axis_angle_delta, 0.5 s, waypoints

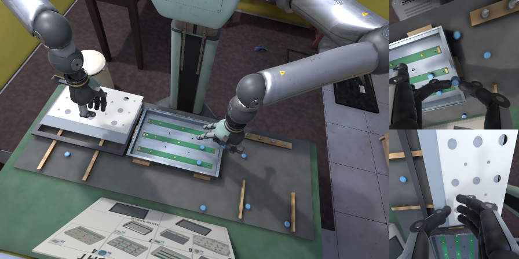R 450 -242 947, 1 0 -100, -100 0 -1, 10, tips 0 -15 145, 23 13 146, 0 13 146, -23 13 146. L 454 218 920, 1 1 -100, 36 93 1, 11, tips 0 17 129, 23 -92 138, 0 -12 131, -23 -86 142. Base. Camera 791 114 1608, -48 -1 -88, -21 97 11

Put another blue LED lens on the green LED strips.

right position: 0.0 0.0 0.0; rotation: 0.41 0.91 0.01 0.7; gripper: 1.0; thumb: 0.0 -0.1 0.1; index: 0.0 0.1 0.0; middle: 0.0 0.1 0.0; ring: 0.0 0.1 0.0
left position: -4.9 -6.0 -0.3; rotation: -0.02 0.01 1.00 21.9; gripper: 0.0; thumb: 0.0 -0.5 -0.3; index: 0.0 -0.1 0.0; middle: 0.0 0.6 -0.3; ring: 0.0 0.0 0.0
base: 0.0 0.0 0.0
